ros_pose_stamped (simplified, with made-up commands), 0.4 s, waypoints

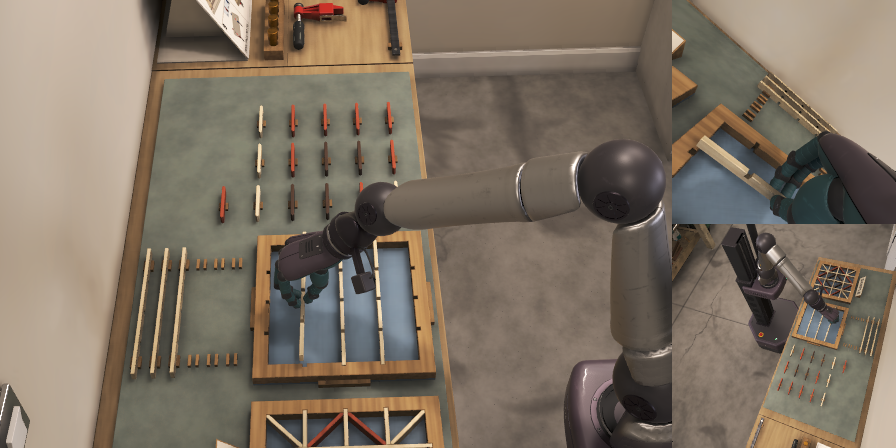R 554 -206 66, 4 -5 -100, 100 -1 4, 1, tips 14 38 124, 23 54 125, 5 54 126, -11 42 56, -22 42 51. Base. Camera 508 640 1254, -1 -64 -77, -100 3 -2
pose: {position: {x: 0.5544, y: -0.2061, z: 0.0662}, orientation: {x: 0.711, y: 0.702, z: -0.002, w: 0.031}}
gripper: {position: 0.0009}
thumb: {thumb_x: 0.0143, thumb_y: 0.0384, thumb_z: 0.1242}
index: {index_x: 0.0232, index_y: 0.0544, index_z: 0.1252}
middle: {middle_x: 0.0053, middle_y: 0.0541, middle_z: 0.1257}
ring: {ring_x: -0.0105, ring_y: 0.0423, ring_z: 0.0559}
little: {little_x: -0.0220, little_y: 0.0416, little_z: 0.0507}
base: {forward: 0.0000, left: 0.0000, turn_left: 0.000}

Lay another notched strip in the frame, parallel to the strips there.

pose: {position: {x: 0.5535, y: -0.2054, z: 0.0578}, orientation: {x: 0.701, y: 0.710, z: -0.036, w: 0.060}}
gripper: {position: 0.0000}
thumb: {thumb_x: 0.0158, thumb_y: 0.0553, thumb_z: 0.1182}
index: {index_x: 0.0223, index_y: 0.0456, index_z: 0.1226}
middle: {middle_x: 0.0051, middle_y: 0.0455, middle_z: 0.1216}
ring: {ring_x: -0.0108, ring_y: 0.0426, ring_z: 0.0558}
little: {little_x: -0.0213, little_y: 0.0408, little_z: 0.0514}
